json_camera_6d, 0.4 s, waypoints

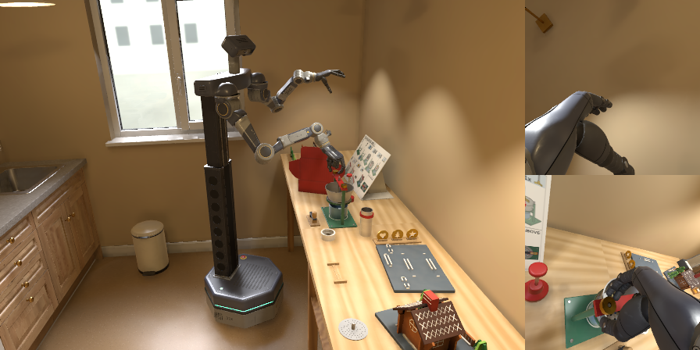R 381 -23 1965, 4 93 37, 81 19 -56, 35, tips 14 21 124, 24 71 125, 6 71 125, -10 41 61, -21 39 55. L 453 -555 2293, 79 58 19, -61 72 32, 96, tips 15 12 123, 21 -106 124, 4 -106 125, -13 -107 122, -28 -104 102. Base. Camera 942, -4 -93 -37
{"right": {"position": [0.381, -0.023, 1.965], "rotation": [0.589, -0.320, 0.743, 0.808, 0.192, -0.557], "gripper": 0.035, "thumb": [0.014, 0.021, 0.124], "index": [0.024, 0.071, 0.125], "middle": [0.006, 0.071, 0.125], "ring": [-0.010, 0.041, 0.061], "little": [-0.021, 0.039, 0.055]}, "left": {"position": [0.453, -0.555, 2.293], "rotation": [-0.054, 0.371, -0.927, -0.611, 0.722, 0.325], "gripper": 0.096, "thumb": [0.015, 0.012, 0.123], "index": [0.021, -0.106, 0.124], "middle": [0.004, -0.106, 0.125], "ring": [-0.013, -0.107, 0.122], "little": [-0.028, -0.104, 0.102]}, "base": [0.000, 0.000, 0.000]}

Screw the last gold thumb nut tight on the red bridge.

{"right": {"position": [0.380, -0.023, 1.965], "rotation": [-0.209, -0.352, 0.912, 0.977, -0.108, 0.182], "gripper": 0.036, "thumb": [0.015, 0.022, 0.124], "index": [0.024, 0.071, 0.125], "middle": [0.007, 0.071, 0.125], "ring": [-0.010, 0.041, 0.064], "little": [-0.021, 0.039, 0.059]}, "left": {"position": [0.453, -0.555, 2.293], "rotation": [-0.054, 0.372, -0.927, -0.612, 0.721, 0.325], "gripper": 0.096, "thumb": [0.015, 0.012, 0.123], "index": [0.021, -0.106, 0.124], "middle": [0.004, -0.106, 0.125], "ring": [-0.013, -0.107, 0.122], "little": [-0.028, -0.104, 0.102]}, "base": [0.000, 0.000, 0.000]}
